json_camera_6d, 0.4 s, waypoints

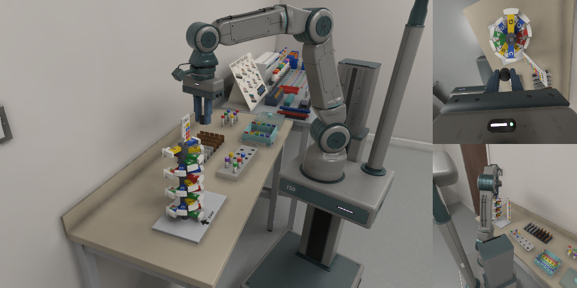R -38 -73 906, -1 89 46, -80 -29 53, 23. Base. Camera 1491, 2 -89 -46
{"arm": {"position": [-0.038, -0.073, 0.906], "rotation": [-0.604, 0.357, -0.713, -0.797, -0.287, 0.532], "gripper": 0.023}, "base": [0.000, 0.000, 0.000]}

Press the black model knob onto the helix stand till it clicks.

{"arm": {"position": [-0.093, -0.049, 0.877], "rotation": [-0.607, 0.357, -0.710, -0.795, -0.290, 0.533], "gripper": 0.013}, "base": [0.000, 0.000, 0.000]}
